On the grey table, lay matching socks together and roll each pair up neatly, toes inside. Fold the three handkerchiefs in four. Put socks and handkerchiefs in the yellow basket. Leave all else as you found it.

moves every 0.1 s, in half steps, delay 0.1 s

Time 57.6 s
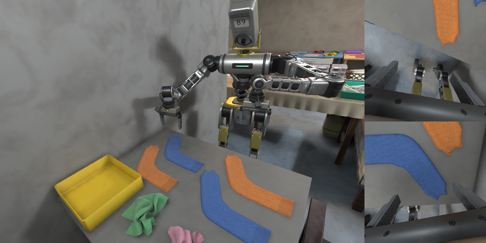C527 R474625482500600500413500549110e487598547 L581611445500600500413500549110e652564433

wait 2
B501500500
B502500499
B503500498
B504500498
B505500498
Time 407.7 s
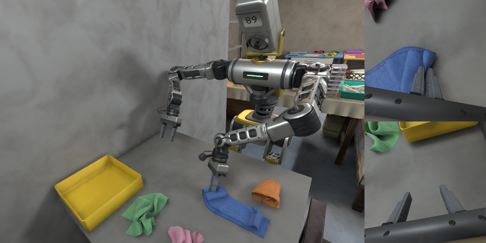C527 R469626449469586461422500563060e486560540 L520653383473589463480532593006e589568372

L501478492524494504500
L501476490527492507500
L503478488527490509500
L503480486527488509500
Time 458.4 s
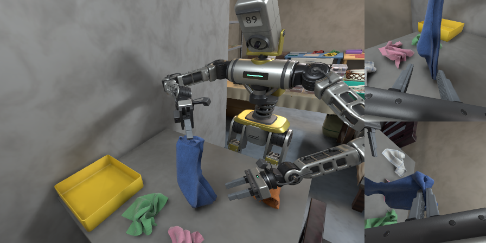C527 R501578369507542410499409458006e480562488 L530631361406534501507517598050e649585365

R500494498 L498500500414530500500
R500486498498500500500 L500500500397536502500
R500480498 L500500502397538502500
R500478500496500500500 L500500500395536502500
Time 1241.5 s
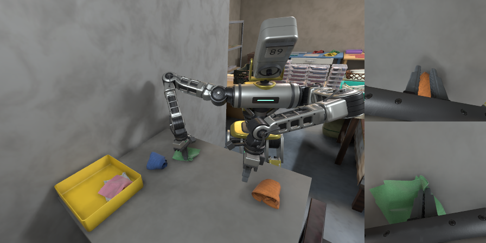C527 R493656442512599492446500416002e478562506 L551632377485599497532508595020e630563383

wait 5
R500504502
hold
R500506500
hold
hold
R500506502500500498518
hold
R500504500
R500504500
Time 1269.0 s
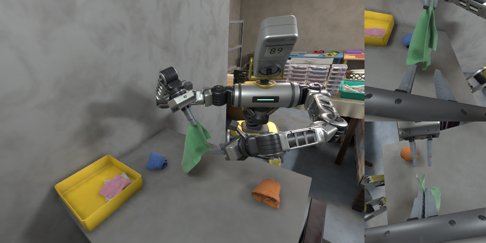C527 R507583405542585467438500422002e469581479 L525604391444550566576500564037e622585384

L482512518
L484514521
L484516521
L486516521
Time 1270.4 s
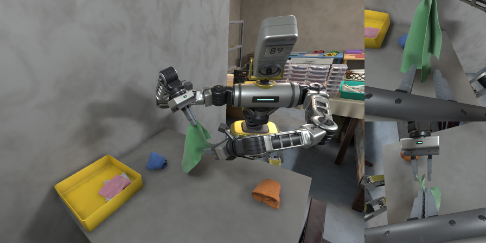C527 R507583405542585467438500422002e469581479 L519610400445550567577500564033e617588386

hold
L500500500500500500496
hold
L500500500500500500496
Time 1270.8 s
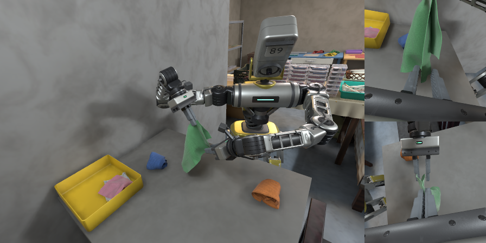C527 R507583405542585467438500422002e469581479 L519610400445550567577500564025e617588386

hold
L500500500500500500496
hold
L500500500500500500496
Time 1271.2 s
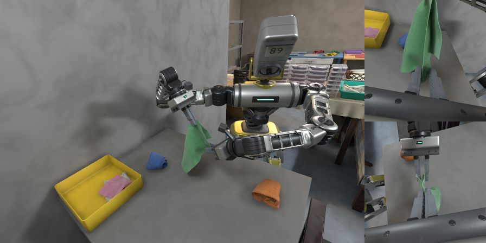C527 R507583405542585467438500422002e469581479 L519610400445550567577500564017e617588386

hold
L500500500500500500497
hold
L500500500500500500497
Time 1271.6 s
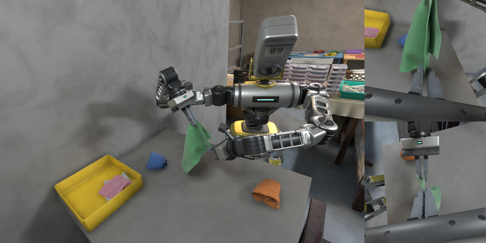C527 R507583405542585467438500422002e469581479 L519610400445550567577500564010e617588386

hold
L500500500500500500497
hold
hold
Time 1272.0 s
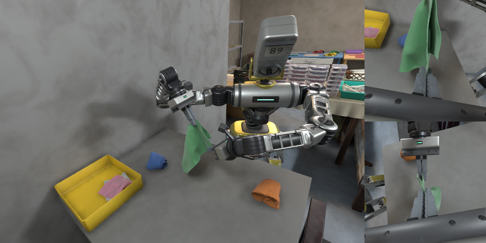C527 R507583405542585467438500422002e469581479 L519610400445550567577500564002e617588386

hold
hold
L500500500500500500505
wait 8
R502500502 L504496498498498498500
R502500504 L508490497496496496500
R503502506 L515480493493494493500e519474488
R505504509 L521472490491494491500e525462486
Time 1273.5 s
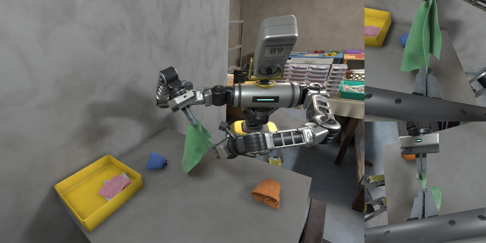C527 R508583406542585467438500422002e469580479 L520608399444552565576500565002e619587386

R505504511e501496514 L523468490489492491500e528456485
R505504511 L521468492489490489500
R505504511 L521466494489492489500
R507502511 L519464494487492489500
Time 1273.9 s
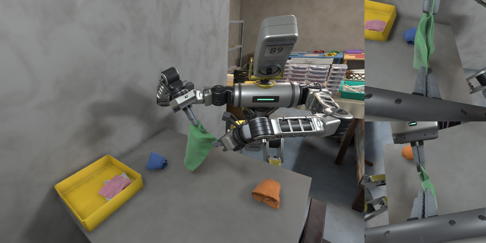C527 R509584408542585467438500422002e469579482 L525602397445561556571500570002e624579383

R507504511498502498500 L519466496487494487500
R507504511 L518466498489494487500
R505504511498500498500 L518464500489494487500
R505502509498500498500 L518464498487494487500
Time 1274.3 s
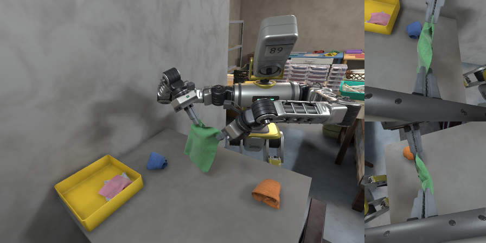C527 R510585410542584466437500422002e470578487 L529594396448571548568500574002e627569383

R507504509496500496500 L516464500487494487500
R507504509 L516462502489494487500e501448514
R505504511498500498500 L516462504489494487500
R505504511498500498500 L514464503489494487500
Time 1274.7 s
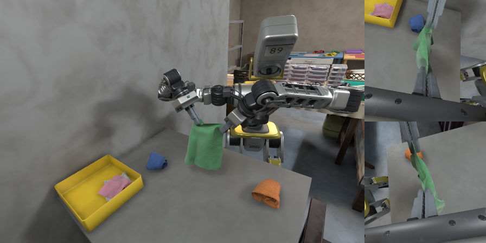C527 R512586412545582464437500422002e471576492 L532586396454580539564500577002e628559385

R503504506498500498500 L510472503491496489500
R502502504 L506480501495498493500
R500502502 L504490498
hold
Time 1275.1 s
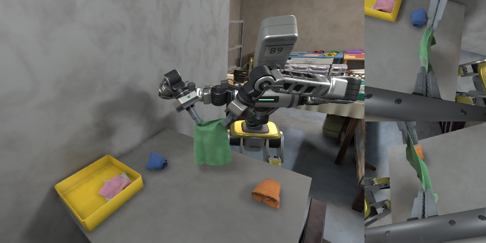C527 R513586413546581463437500422002e472574496 L534581397459585533562500578002e626552388

hold
hold
hold
hold
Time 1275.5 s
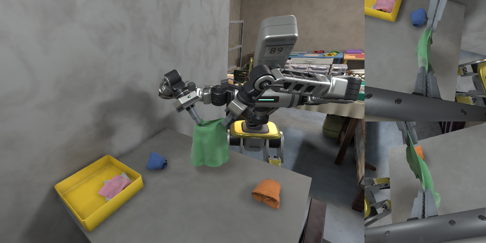C527 R513586413546581463437500422002e472574496 L534581398459585533562500578002e626552388

hold
hold
hold
hold
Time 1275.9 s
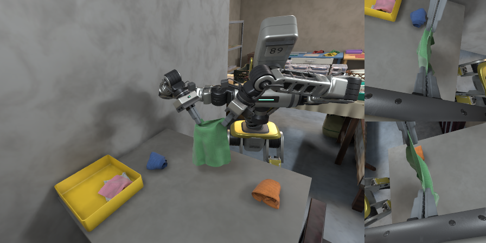C527 R513586413546581463437500422002e472574496 L534581398459585533562500578002e626552388

hold
hold
hold
hold
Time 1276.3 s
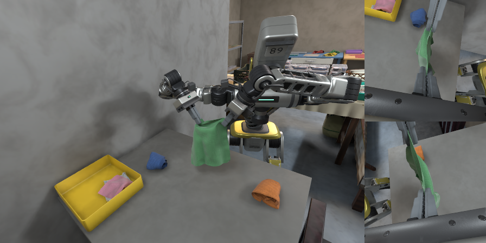C527 R513586413546581463437500422002e472574496 L534581398459585533562500578002e626552388

hold
hold
R493500505500500500538 L502494496
R489498509 L505490494500498500500
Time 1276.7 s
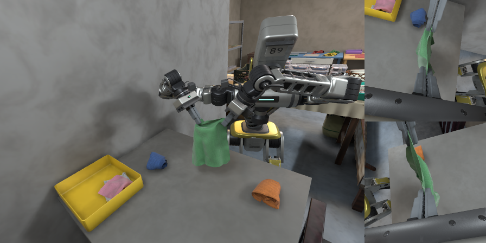C527 R513586413546581463438500422002e472574496 L534581397459585533562500578002e626552388

R481498514498500498500 L507486495498498498500
R476502520496498496500 L506484497496500498500
R473508526493498491500 L508482501496500496500
R475512528491500489500 L508482501496500496500
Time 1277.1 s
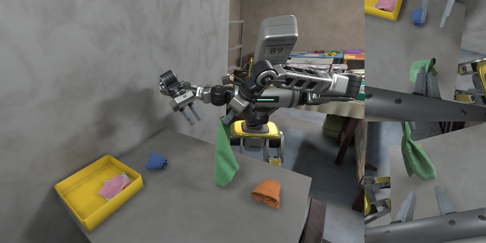C527 R508586417549579462438500421040e474571503 L536578397460586531562500579002e627550389

R479514526491502489500 L508484503
R484516521491500489500 L506486503496500498500
R490518515491500489500 L506488503496500496500
R495520512493500491500 L504490502
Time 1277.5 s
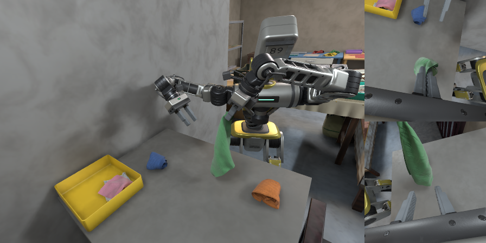C527 R504590422555571456438500422040e481568515 L537574397462588529562501579002e627547390

R497522508495500491500 L504490502
R499524506493500491500 L504490502498500498500
R499528506493500491500 L504490502
R499530506493500491500 L504492502
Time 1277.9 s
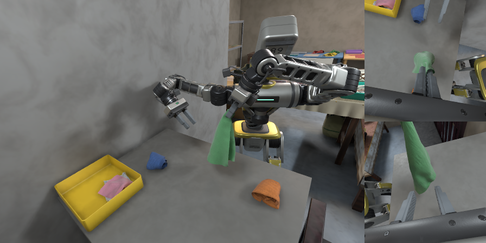C527 R504594423559566453438500422040e484568519 L538572397464589528562500579002e626546391

R497532506493500491500 L504492500500500498500
R499534506493500491500 L504492500498500498500
R499538506495500491500 L504494502
R500540504495500491500 L504494502498500498500
